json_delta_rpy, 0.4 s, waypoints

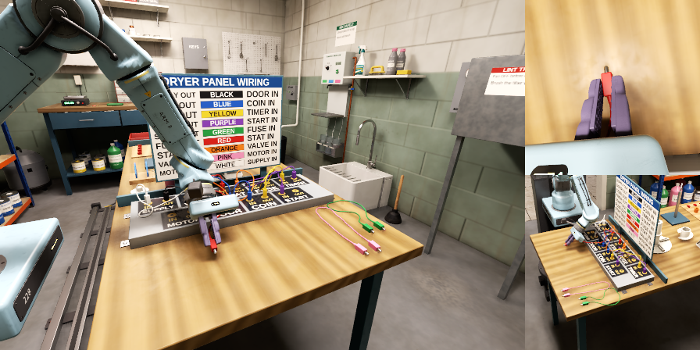R 530 -127 44, 0 -69 -72, -100 0 0, 11. Base. Camera 445 -574 358, 40 85 -35, 91 -42 1

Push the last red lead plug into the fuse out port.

{"arm": {"position": {"x": 28.7, "y": 31.6, "z": 40.9}, "rotation": {"roll": 15.3, "pitch": 0.3, "yaw": -2.2}, "grip": 0.00}, "base": {"forward": 0.0, "left": 0.2, "turn_left": 0.0}}
